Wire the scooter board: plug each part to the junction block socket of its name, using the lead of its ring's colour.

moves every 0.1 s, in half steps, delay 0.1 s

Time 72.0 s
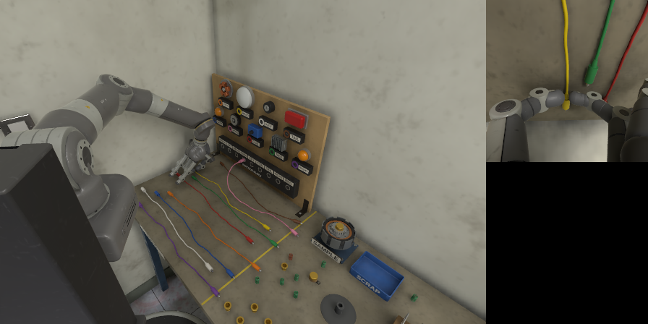C535 R439697509476597508432489428006t500484658i530622659m500513660r470618663e397576446

R491508508r500505496
R490504509r500505496
Rr500504496
Rr500503497
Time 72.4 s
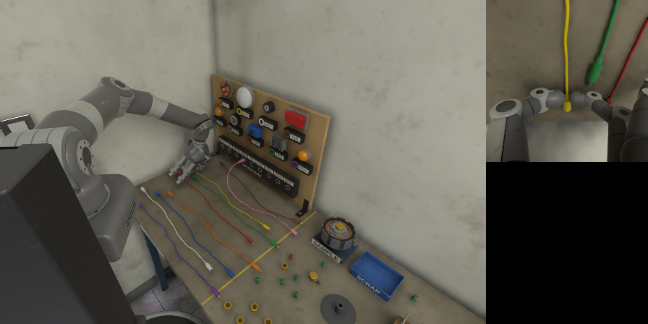C535 R438698511476597508432489428005t500485657i530622659m500513660r470622659e397577446

R497502500t500503501i500502498m500496500
Rt500504501m500495500
hold
Rt500500499m500498498
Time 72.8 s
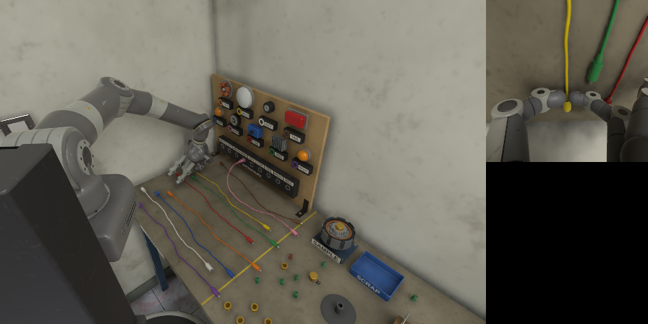C535 R438698511476597508432489428002t500487658i530621660m500512661r470624657e397577446

Rt500501498i500501499m500495496r500495504
Ri500499501r500493506
Rt500503499i500498501m500494497r500493506
Ri500499501r500493505
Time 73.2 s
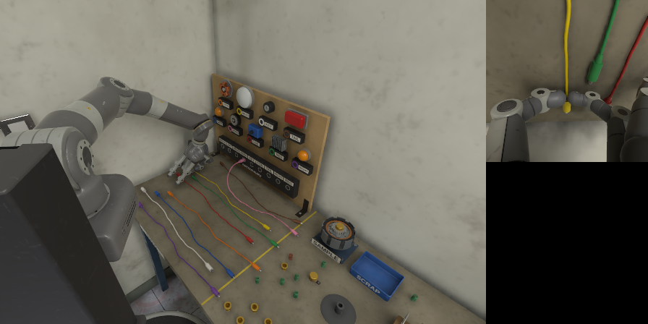C535 R437698511476597508432489428001t500486657i530619662m500510659r470619662e397577446

R500502500i500498501r500494505
R500500500t500504499i500495504m500494498r500494504
R500486500r500493504
R501468499500502500500t500505498i500493505m500493497r500495503
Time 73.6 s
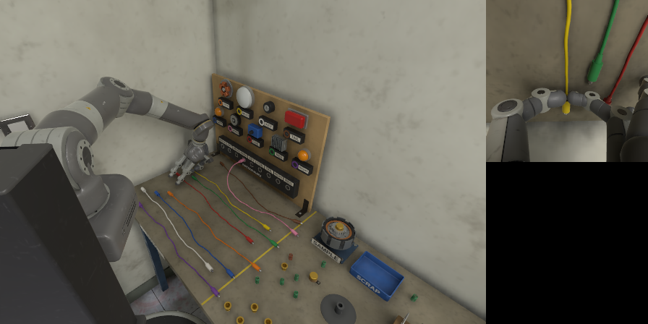C535 R437697511476597508432489428000t500487657i530615665m500510660r470611667e396576446

R504448496501512499500i500494504m500492496r500492505
R508442491500524497500t500503498i500493504m500495497r500493504
R510448491502530496500i500493504m500494497r500492505e469456495
R515460490502534496500t500504498i500492505r500492504e468470494
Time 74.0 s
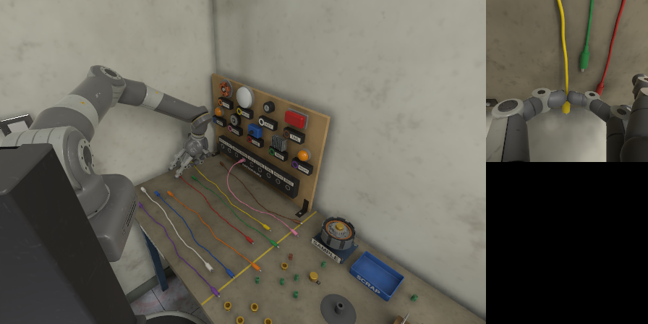C535 R439687510479597512423491437000t500487658i530608669m500510660r470604672e393568445

R516470488500536497500t500505497i500492505m500492495r500493504e476474494
R519476486500536497500t500506497i500493504m500491495
R524480484500534494500m500490494r500496502
R525484483500534494500t500507496m500489494
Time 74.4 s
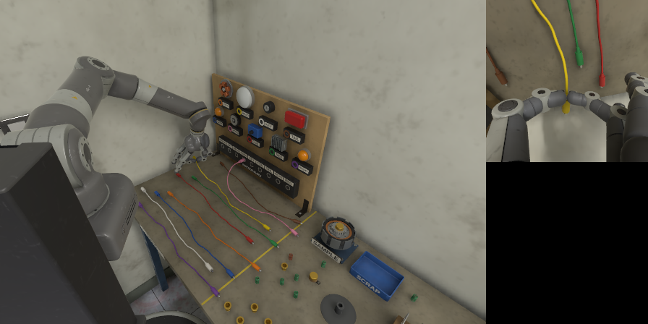C535 R443680507485597518409494460000t500487658i530600674m500510660r470597676e387562444

R525488480499536496500i500498501
R528492480499536496500i500498501
R528494480500534494500
R528494480500534494500
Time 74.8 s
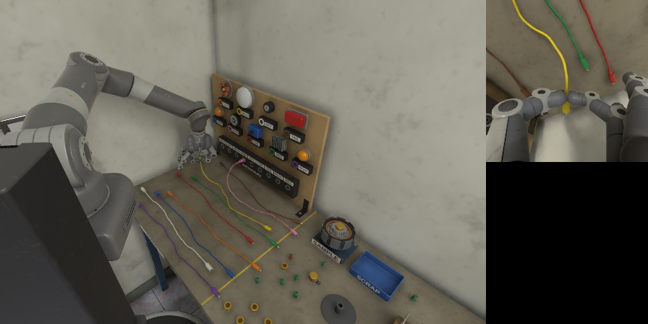C535 R449678503494598520401497486000t500487658i530598675m500510660r470595676e384558443

R528496480499536496500
R529496482499536496500e490504498
R531496483499536496500e490506498
R529496485497534497500e497506500
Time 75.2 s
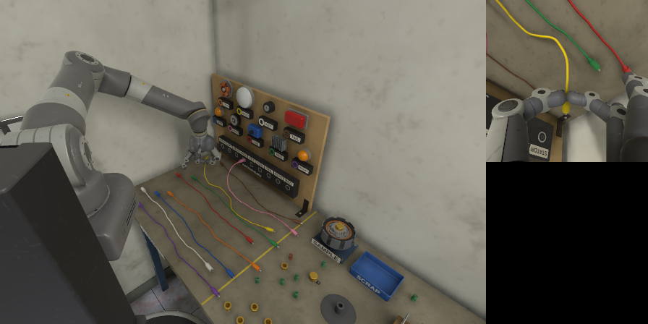C535 R456677499503598521401500514000t500487658i530597676m500510660r470595676e382558442

R532498488496534496500
R536498492498536494500
R534498496499536496500
R534498502497536497500
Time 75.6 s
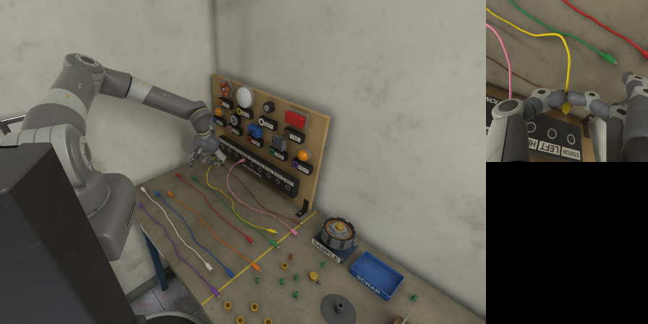C535 R464677497512598517410504544000t500487658i530597676m500510660r470595676e382559442

R536500508497534497500
R542502514497534497500
R548504524497530497500
R552504532497522497500
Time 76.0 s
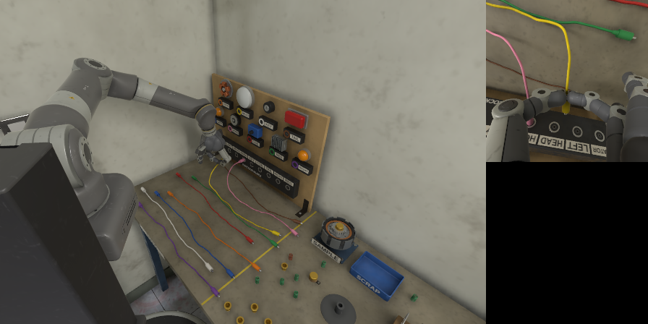C535 R474677500518598510424507565000t500487658i530597676m500510660r470595676e388564444

R545504530499512499500
R531504523
R515502514t500506496i500499500m500491495
Rt500504498m500494497r500499500
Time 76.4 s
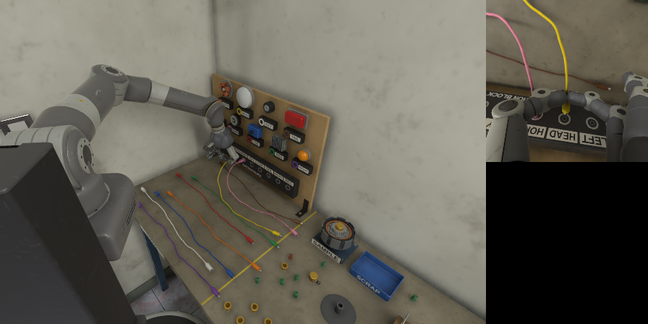C535 R481678505519598508428508569000t500487658i530597676m500510660r470595676e396568446

Rt500503498m500495498r500500499
Rr500502499
R500498500501500501500i500501499
R505496503
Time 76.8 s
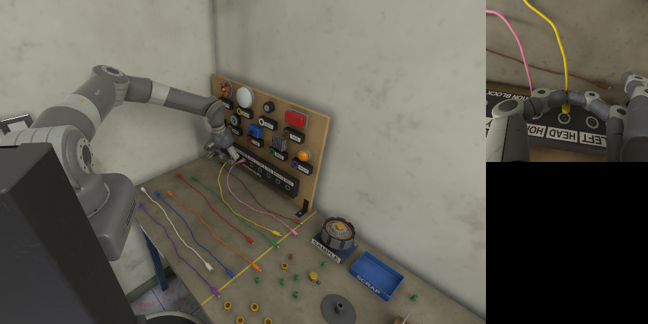C535 R481678505519598509428507569000t500487658i530596676m500510660r470595676e396568446

R510496505
R511500506
R508502506
R505502506
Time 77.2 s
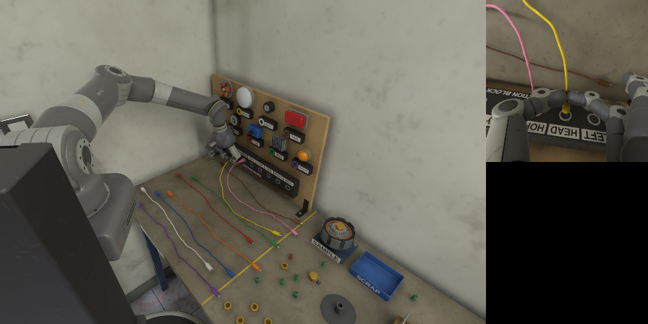C535 R483678506518598509428507569000t500487658i530597675m500510660r470597675e398568446

R505502506
R504502504
R503500503503500500500
R501496504506500495500m500495497
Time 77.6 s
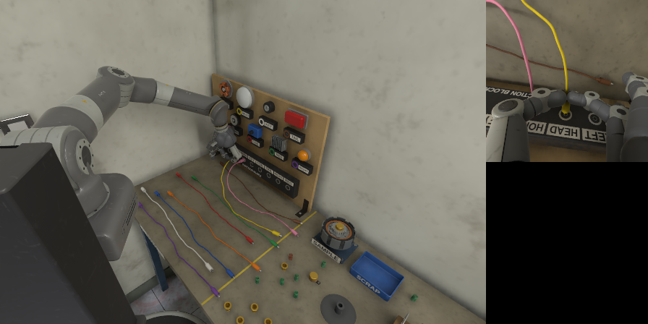C535 R484678507518598510428506569000t500487658i530597675m500510660r470597675e400569446

R501492504512500489500t500505497i500499501m500494497
R500490506515498487500m500493496r500499500
R500490506515498484500t500506496i500498501m500492495
R504492507t500507496m500491495r500498501e469508495
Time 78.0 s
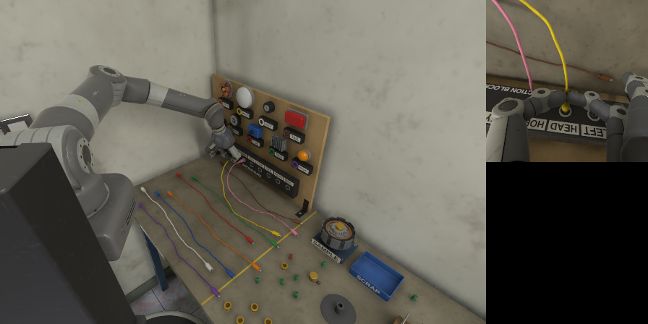C535 R483677508525595518428506569000t500487658i530596676m500510660r470596675e394568446

R509494510504500496500t500508495m500489494
R513496512
R513496512t500508496m500488493
R516496515
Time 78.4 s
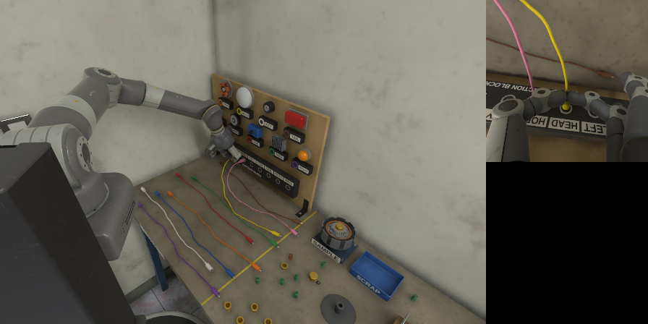C535 R484677508527594520428506569000t500487658i530595676m500510661r470595676e391569445

R517496517
R518498514
R519496515
R520496517
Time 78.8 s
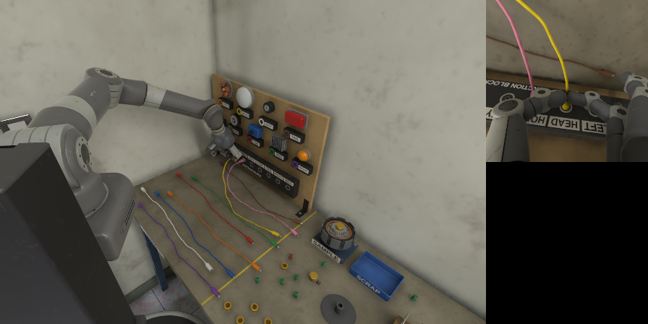C535 R485677509527594520428506569000t500487658i530595676m500511661r470595676e392570445

hold
hold
R514496509t500506497i500503499m500489494r500503499
R506494500t500502498i500514493m500495496r500514492
R489490488t500497500i500522488m500502499r500521488
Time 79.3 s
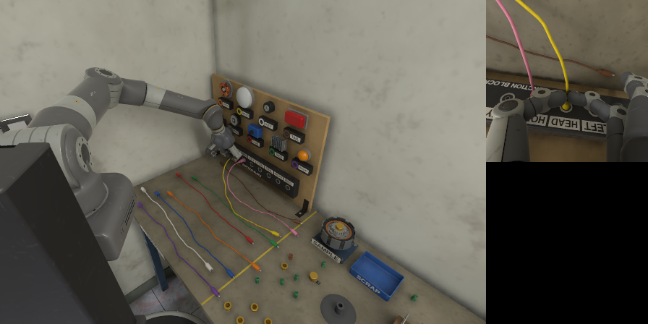C535 R485676509528594521428506569000t500487658i530598675m500511661r470598675e391569445

R472482474500498500500t500495500i500521487m500505499r500521487
R450478456500490500500t500494501i500515489m500505499r500518487
R439474450503482500500i500506495m500504500r500511491
R440480454501474501500t500498500i500505496r500507494e445458480
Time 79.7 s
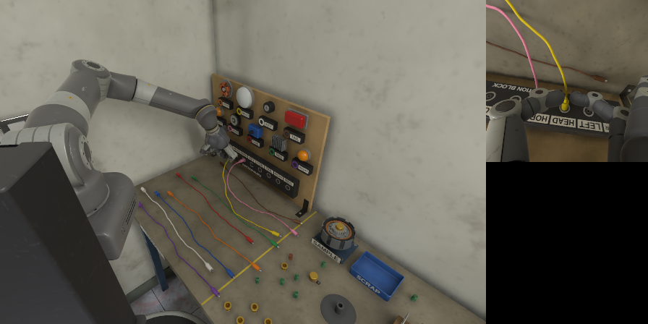C535 R477672502527594523425506566009t500483658i530618663m500515660r470620661e384564444

R449484460501468501500t500501500i500507494
R457488466503466503500t500503499i500505495m500497499r500500501
R461490468503466503500t500502500i500504496m500498500r500500499
R461492468503464503500t500502499i500501499m500497498r500498501
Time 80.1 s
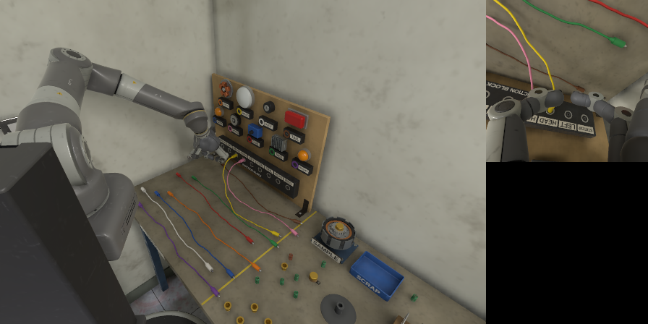C535 R466669493519593531411503546008t500484657i530623659m500515659r470625657e375555440

R459494469503464503500t500504498i500495504m500493497r500496503
R458496470503464503500t500501500i500501500m500498500r500503497e485490492
R458498470501464504500t500503499i500496503m500496499r500503497
R458500470501466504500t500498502i500504497m500503503r500505496
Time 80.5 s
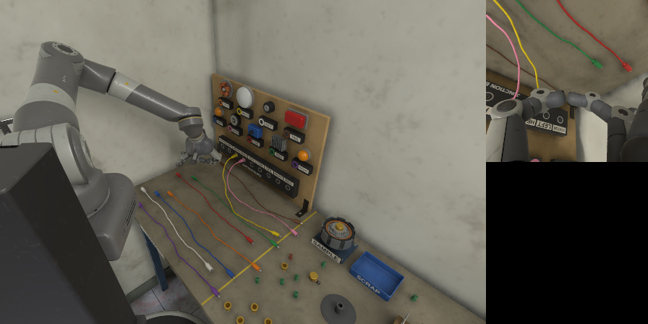C535 R457668487508593537402501519001t500486656i530621660m500511658r470618663e372551437

R456502472502466506500m500503502r500505496
R455506473502466506500t500498501
R456508475501466504500r500505496e496500498
R456508475501464504500r500503497e497506500
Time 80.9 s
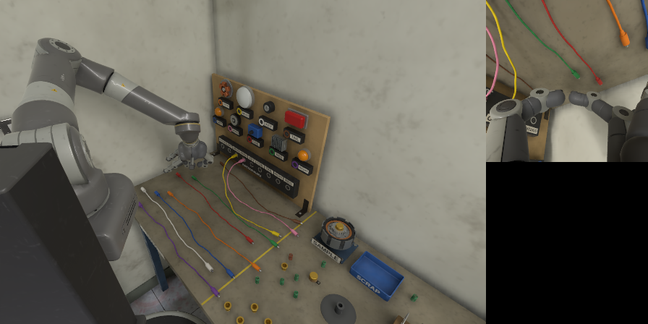C535 R447668480495592539400498493005t500485658i530624657m500513660r470622659e371548437

R456508475501464504500e504504502
R458510473500466506500r500503497e501504501
R456512475500466506500
R458518476500464506500
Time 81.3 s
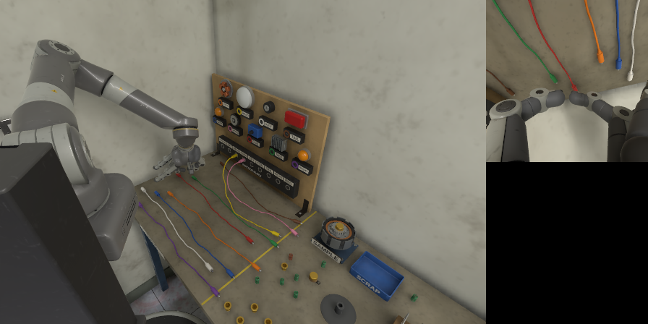C535 R437670475482592536406495466006t500485658i530624658m500513660r470622660e370549436

R459524478500464506500
R462534478500466506500
R463546479500468506500e502540509
R471562483500474503500e506554510
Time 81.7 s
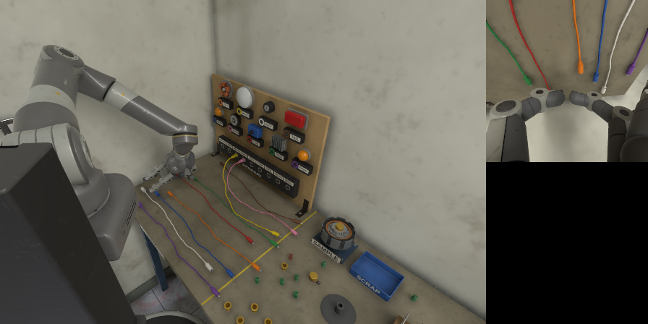C535 R427677469470591530419492442006t500485658i530624658m500513660r470622659e370553437

R481568487500484503500e509554510
R490556495e509544508
R497538497500498500500
R499518499
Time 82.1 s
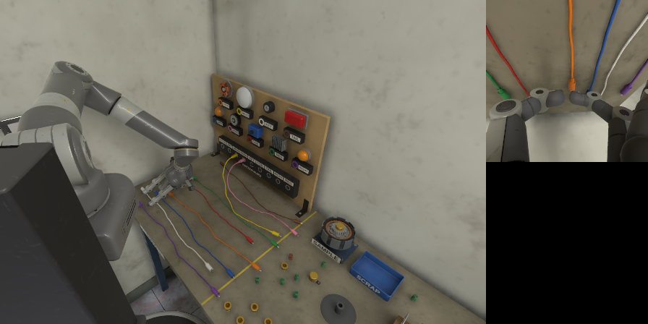C535 R423690467465590526425490434006t500485658i530624658m500513660r470622659e372564439

R500506500
hold
hold
R498504494491496492500
R495508488482492486500
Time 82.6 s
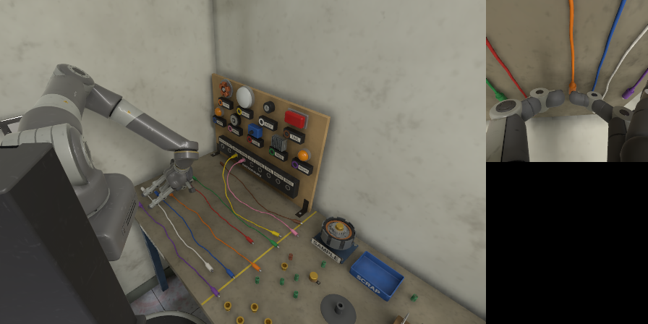C535 R423691467466590526425491434006t500485658i530624658m500513660r470622659e372566439

R492510488480490483500
R495510488480490483500
R498516494488494489500
R497522500496498496500
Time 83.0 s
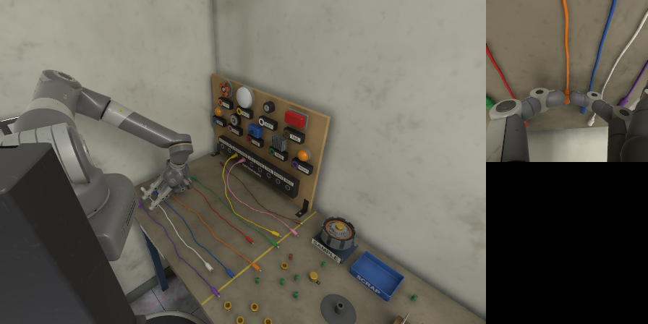C535 R423694464475596511429489430006t500485658i530624658m500513660r470622659e363569435

R497520503
R494514505
R492508509
R491504511
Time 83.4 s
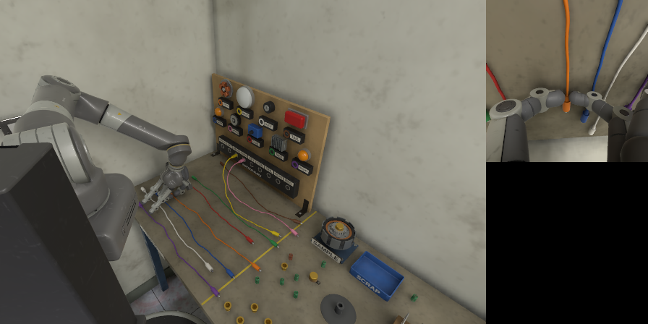C535 R422698465477597509430489430006t500485658i530624658m500513660r470622659e362572435

hold
R497502503t500499501
hold
Rt500504501m500495500r500503497
hold
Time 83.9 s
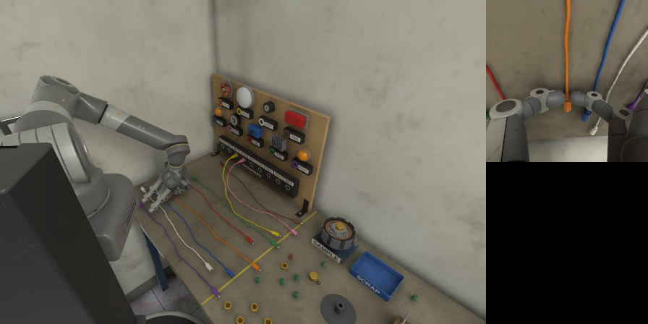C535 R421698466477597509429490430005t500485657i530624658m500513660r470622659e361572434

Rm500495500
Rt500500499m500497498r500502498
Rt500501499i500498502m500495496r500500499
Ri500496503r500499501
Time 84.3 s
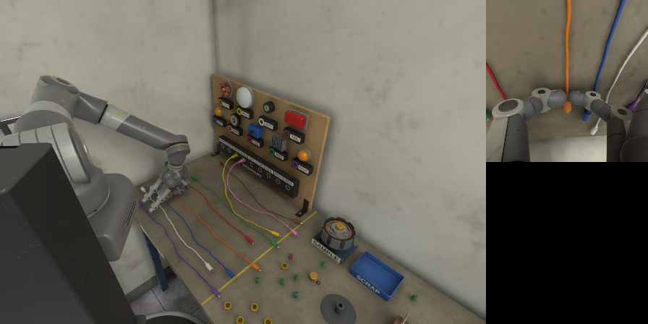C535 R421698466477597509429490430002t500487658i530624658m500512661r470621660e361572434

Rt500503499i500495504m500494497r500499501
Ri500496503r500499500
Ri500494504
Rt500503499i500494505r500499501
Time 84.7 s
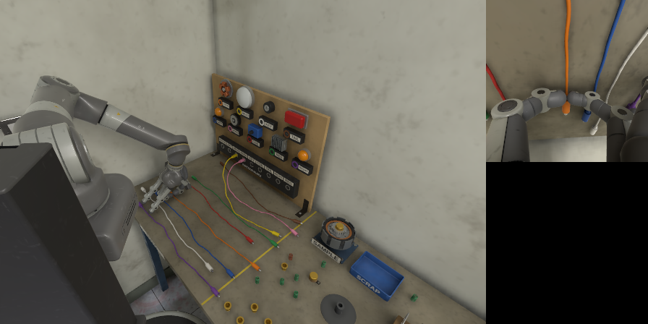C535 R421698466477597509429490430000t500487657i530619662m500510659r470619662e361572434

Rt500504499i500492505m500494498r500494504
R499492501t500504498i500493505m500494497r500492506e495502497
R499474501t500505498m500493497r500495504
R503448503t500505497i500493504m500492496r500493504
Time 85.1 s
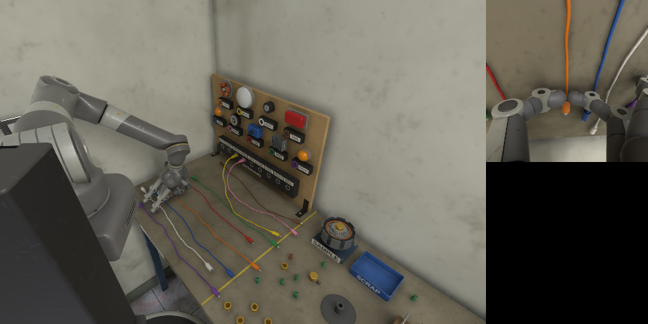C535 R421697466477597509430490430000t500487658i530610668m500510660r470612667e360571434

R508424503499500501500t500504498i500492505m500494497r500494504
R514408507497504503500i500492505r500495503e500438497
R518400508496512501500i500492504m500493497r500493504
R519398510494518502500t500505497m500492496
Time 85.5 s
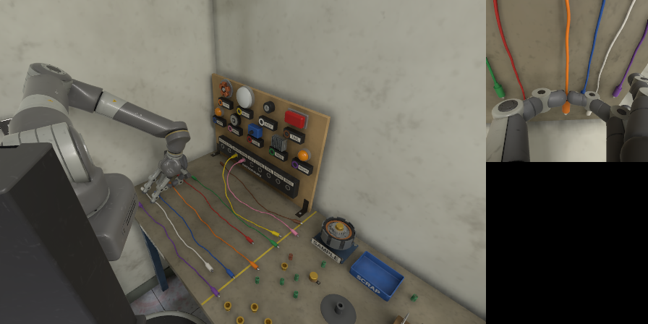C535 R422682467477597508429489431000t500487658i530603672m500510660r470607671e360562433

R522398510491526505500t500506497i500496502m500491495e520426496
R526400512491532505500t500507496i500497501m500490494r500496502e524430494
R526404514493534507500i500497501m500489494r500496502e526430493
R525406516493536507500e529432490
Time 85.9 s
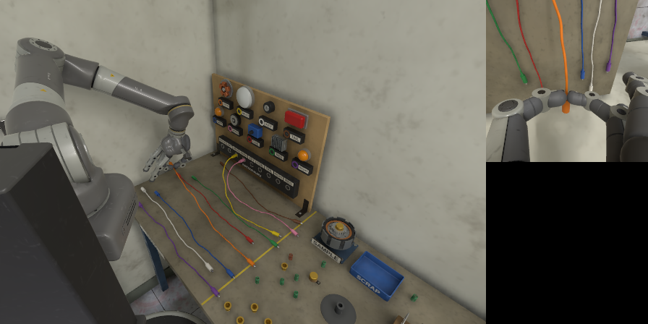C535 R427659469476597508417484446000t500487658i530597675m500510660r470601674e363545432

R526408514493536507500r500497501e530436489
R527410519495536507500r500497501e529440488
R526410523495536507500e529442485
R527412527495536507500e529446485
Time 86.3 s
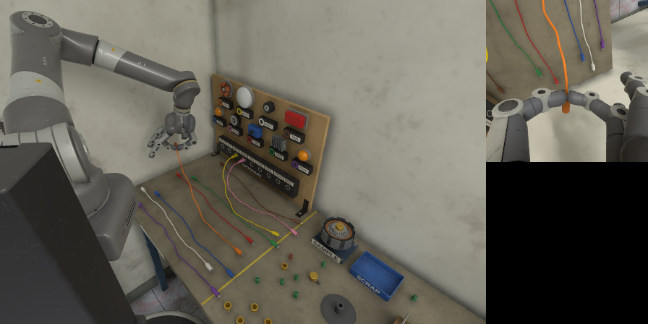C535 R433639473473596511407477472000t500487658i530595676m500510660r470596676e369530429

R526414533498536507500
R530428543500536506500
R533446556500536506500
R533482564501538507500
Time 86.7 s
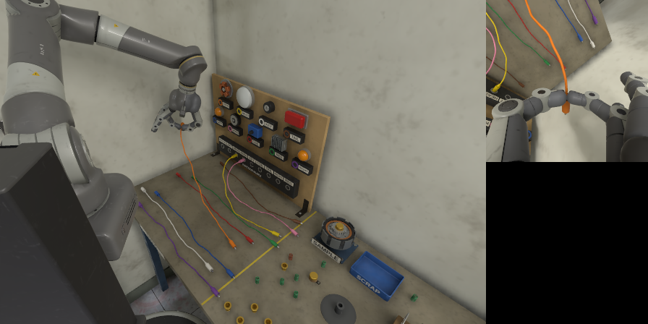C535 R439620480473595517404472500000t500487658i530595676m500510660r470596676e376519426

R530530561504538507500
R525564555505536506500e522544534
R517578546505536506500e511552533
R512580540508538506500e505550527
